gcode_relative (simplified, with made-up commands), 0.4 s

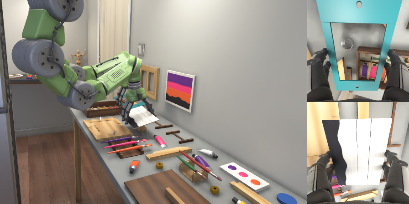R 452 -11 89, 21 10 -97, 98 -1 21, 125, tips 18 -70 147, 18 71 147, -18 71 147, -18 -70 147. L 543 283 93, 22 5 -97, -98 1 -22, 126, tips 18 78 144, 18 -78 144, -18 -78 144, -18 78 144. Base. Camera -1 -916 419, 49 84 -25, 87 -49 7

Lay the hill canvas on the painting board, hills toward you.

T1 G91 G1 X-73.6 Y57.9 Z-2.4 A0.0 B6.8 C0.5 S110.3
T2 G91 G1 X-7.9 Y20.3 Z0.4 A-0.1 B-0.9 C0.0 S124.7
